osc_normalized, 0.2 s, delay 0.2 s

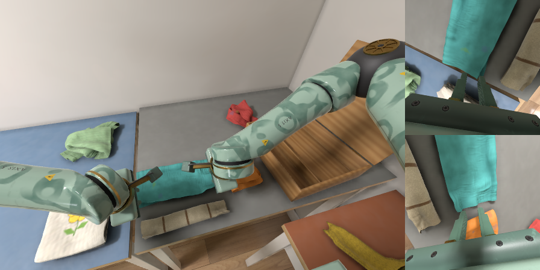R 419 -120 56, 38 1 -93, 92 5 38, 24. L 406 116 56, 38 0 -93, -92 -8 -38, 24. Base. Head -14 46. Camera 174 -20 503, 68 -17 -72, -25 -97 0

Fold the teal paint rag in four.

[0.000, 0.000, 0.000, 0.000, 0.000, 0.000, 0.57, 0.000, 0.000, 0.000, 0.000, 0.000, 0.000, 0.57, 0.000, 0.000, 0.000, 0.000, 0.000]
